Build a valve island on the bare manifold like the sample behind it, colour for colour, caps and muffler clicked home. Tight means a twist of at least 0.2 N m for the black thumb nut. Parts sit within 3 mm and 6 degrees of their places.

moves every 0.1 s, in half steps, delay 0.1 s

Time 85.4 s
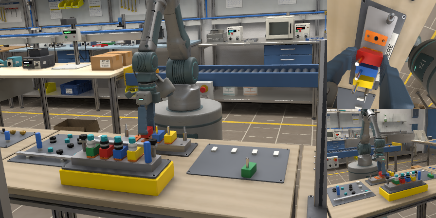C514 R480610601500600500534500594059e504473658

hold
hold
hold
hold
hold
R502496504
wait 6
R501498501
R501500501500502500500
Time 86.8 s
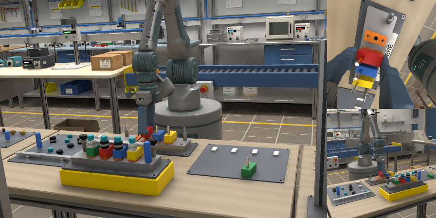C514 R481610601500600500534500594059e504473658

R500502500
R500506500
R501508501
R503508503
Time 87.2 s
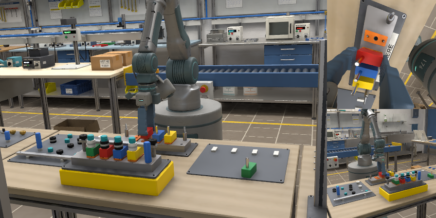C514 R481611601500600500535500594059e504474657

R503510503
R501508501
hold
hold
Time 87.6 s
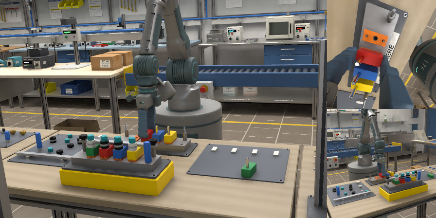C514 R481613601500600500535500594059e504474656

R500500503500500500510
R500500503500500500506
hold
hold
R501488501
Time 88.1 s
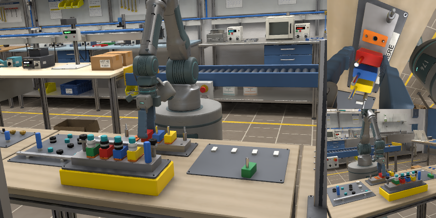C514 R481613601500600500535500594065e503474656

R503466503
R507442498
R521426486
R540430466501502501500
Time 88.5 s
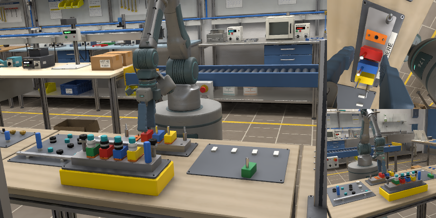C514 R482603600500600500535500594065e507471663

R563452441501504501500
R582478423500506500500
R595494414500506497500
R600498412500506497500
